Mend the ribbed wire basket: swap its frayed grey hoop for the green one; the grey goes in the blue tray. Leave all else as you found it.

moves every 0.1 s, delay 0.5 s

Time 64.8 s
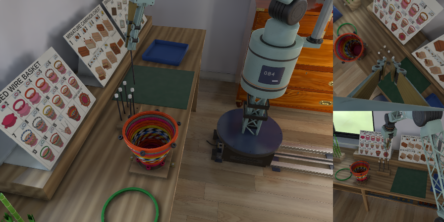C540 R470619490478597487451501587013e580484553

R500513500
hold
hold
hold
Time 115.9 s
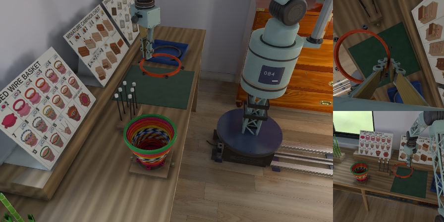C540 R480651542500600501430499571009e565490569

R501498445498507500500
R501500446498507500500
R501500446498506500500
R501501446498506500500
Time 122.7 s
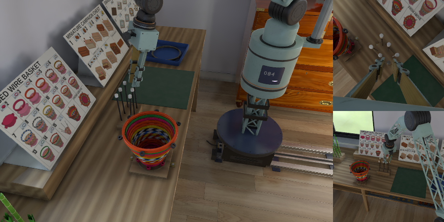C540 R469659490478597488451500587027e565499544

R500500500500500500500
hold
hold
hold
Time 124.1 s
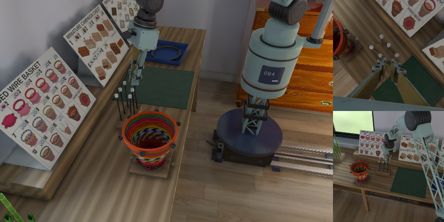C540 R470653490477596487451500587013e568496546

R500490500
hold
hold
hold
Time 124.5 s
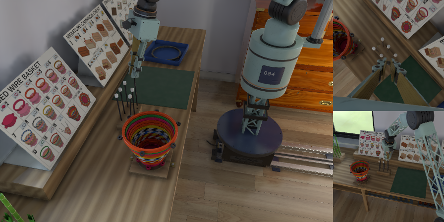C540 R470643490477597488451500587013e572492548

R500500500
R500493500
R500480500
R500464500
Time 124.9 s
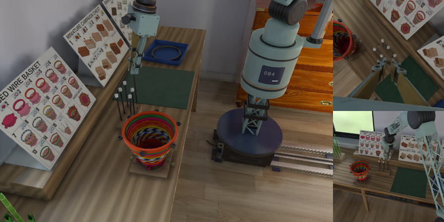C540 R470641490477597488451500587013e573491548

R499453498
R498446496499499499500
R497445493499499498500
R494446489498498497500
R492449484497498496500
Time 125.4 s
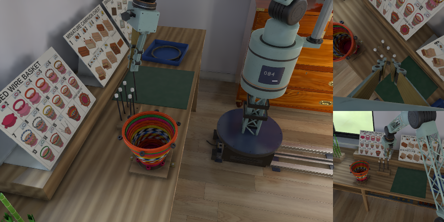C540 R470634490477596487451500587013e576488550

R489451479496497495500
R486455472494496495500
R482463464492495493500
R479473458490494492500
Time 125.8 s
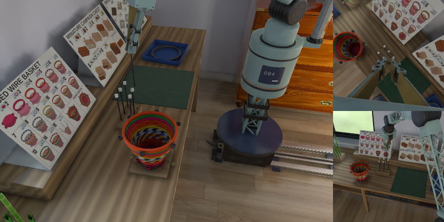C540 R468608487480597485449503586013e582483553

R477484454489493491500
R477496454489493492500
R480510458489494493500
R485529468490496494500
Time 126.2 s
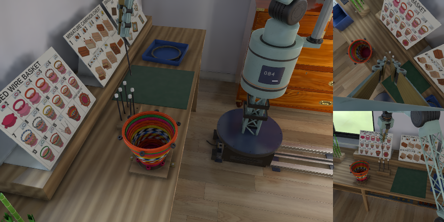C540 R464591476487597479446511584013e576488551

R490544479492497496500
R497548488
R503543493
R507532494
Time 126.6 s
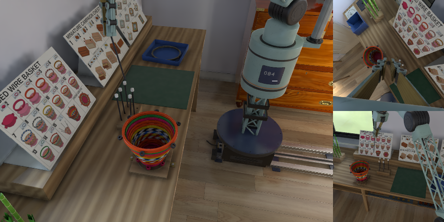C540 R455587458502595468441527576013e558506542

R506522495
R504511498
hold
hold
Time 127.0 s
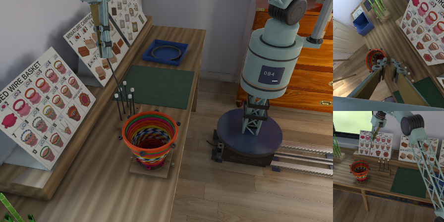C540 R454605452507592461440535572013e551514540

hold
hold
R500503499
R500504498
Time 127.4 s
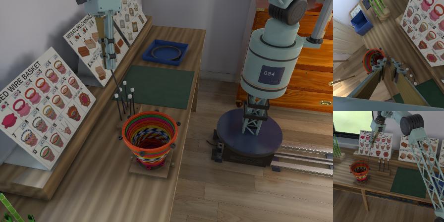C540 R455611450506592461440534572013e553513539

R501505498
R501505499
R501505499
R501505499
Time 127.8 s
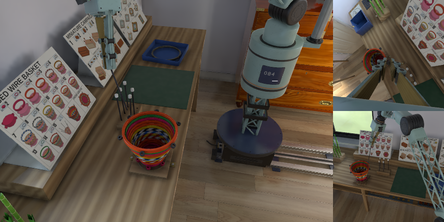C540 R455612450506592461440534572013e552514539

R502505499
R502505499
R501505498
R501505499
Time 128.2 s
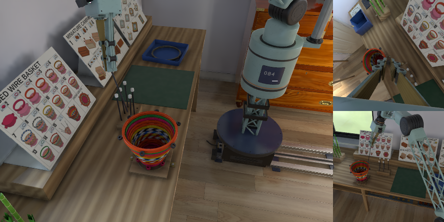C540 R456614450506592461440534572013e552514538

R501505499
R502505499
R502505499
R501504499
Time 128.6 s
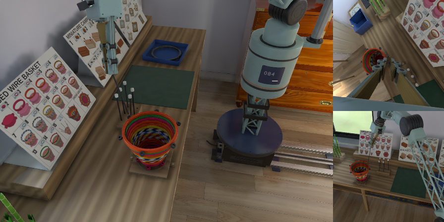C540 R456616449506592461440534572013e552514538

hold
hold
R503508498
R505516496
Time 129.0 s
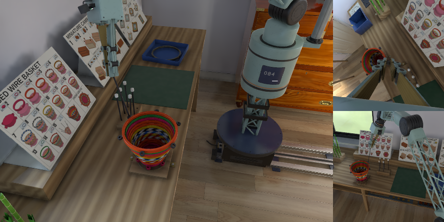C540 R457618449506592461440534572013e553514537

R506521495
R506520496
R506521495
R506521494
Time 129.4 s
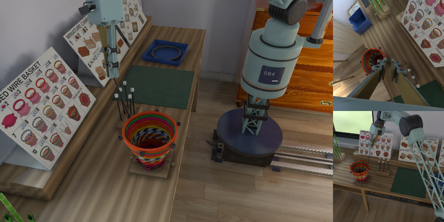C540 R457620448506592461440534572013e552514537

R506521495
R506520496
R506521496
R506521495
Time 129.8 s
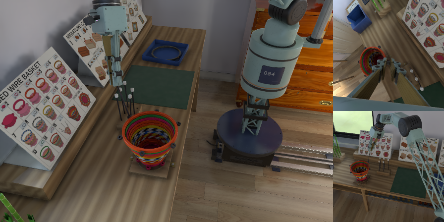C540 R460629446506592461440534572013e552516535

R506520495
R506520495
R506520496
R506520496
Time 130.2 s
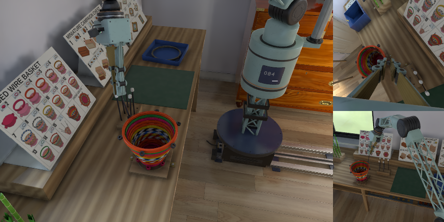C540 R463638444506592461440534572013e552517533

R505518496499500500500
R504514496
R503508498
hold
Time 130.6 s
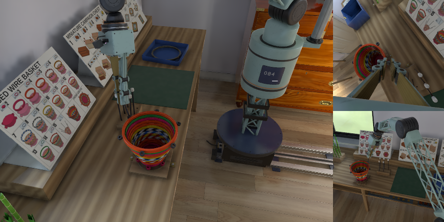C540 R465646442506592461440534572013e552520531

hold
hold
hold
R500502500
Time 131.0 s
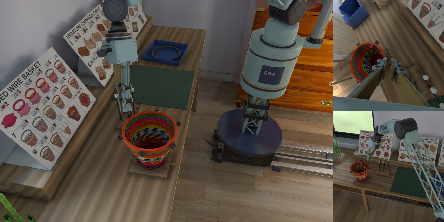C540 R467653441506592461440535572013e551521530

R500505499
R500506499
R501506499
R502505499
R501505498500501500513
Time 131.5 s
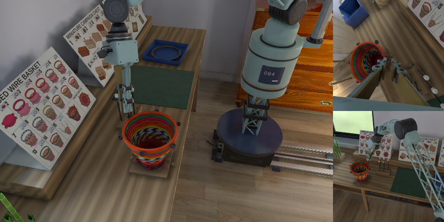C540 R467652441506592461440535572013e551521529

R501503499
hold
hold
hold
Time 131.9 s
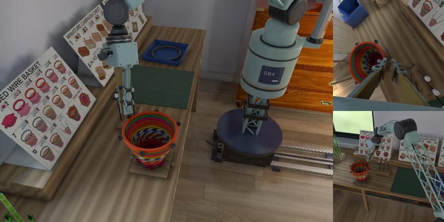C540 R467655440506592460440535572013e550522529

hold
hold
hold
R499490504
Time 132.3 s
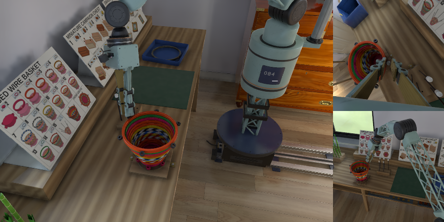C540 R468656440506592460441535573026e551522529

R499479510500499501500
R499471520501497502500
R501473529502495504500
R502484537503493507500
R504493543504490510500
R504500545505489511500
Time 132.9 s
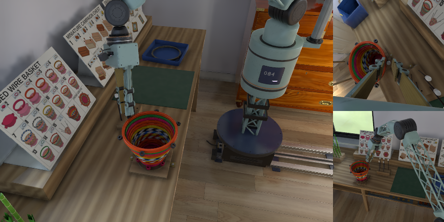C540 R467652442505592460440535572026e552520530

R505500545505488512500
R506499546506488512500
R505500545506489511500
R504506539506490510500
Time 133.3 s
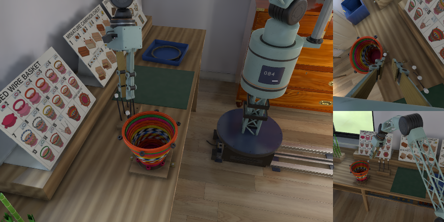C540 R468644456500593463430526567026e558508539

R502512530505491509500
R499517514504495505500
R498517502
R498512497
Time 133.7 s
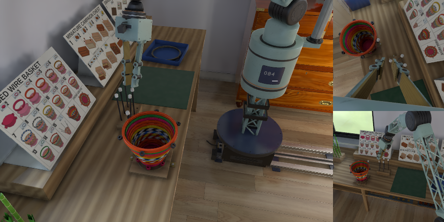C540 R470644478487594467416507553026e565497548

hold
R500499500
hold
hold
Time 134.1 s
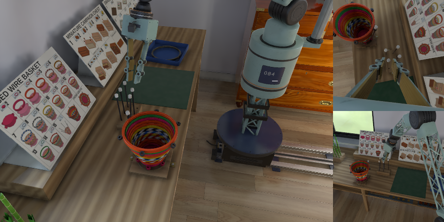C540 R470650483483594469412500548026e565496550

hold
R499508497
R498516495
R497520494
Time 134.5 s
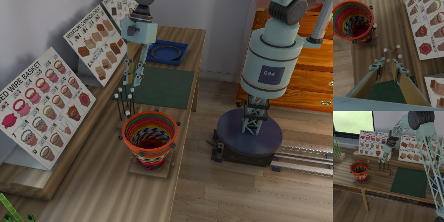C540 R470651483484594470412500548026e565497549

R497517495
R498509497
hold
hold
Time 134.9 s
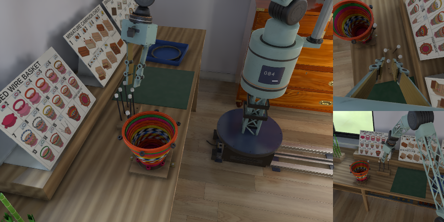C540 R469654482484594470412500548026e563499548

R500500500500500500473
R500501500
hold
hold
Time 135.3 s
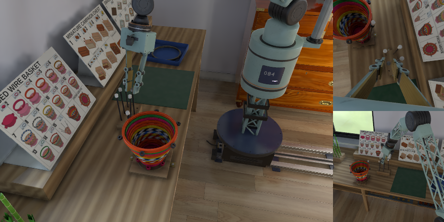C540 R468659480484594470412500548026e561502546

hold
hold
hold
hold
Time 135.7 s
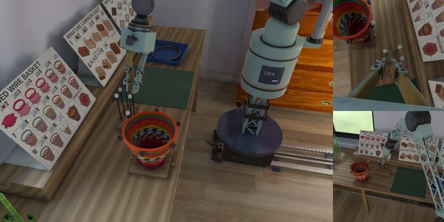C540 R468659480484594470412500548014e561502546

R499490498
R498480497
R499472498
R498471498
R499472499
R500477500
